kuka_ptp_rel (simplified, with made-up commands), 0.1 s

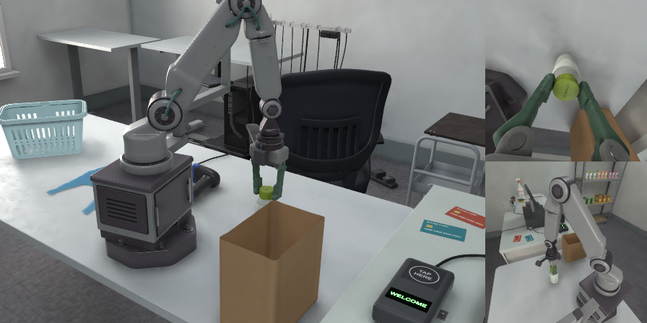R joints -28 32 139 -1 9 -48, 258 137 138, 0 0 -100, 97 -23 0, 39. Camera 618 -921 699, -34 85 -40, 92 38 1

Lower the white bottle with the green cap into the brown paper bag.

PTP_REL {A1 0.02, A2 -2.67, A3 -0.47, A4 0.13, A5 3.14, A6 -0.16}
GRIP(29.0)
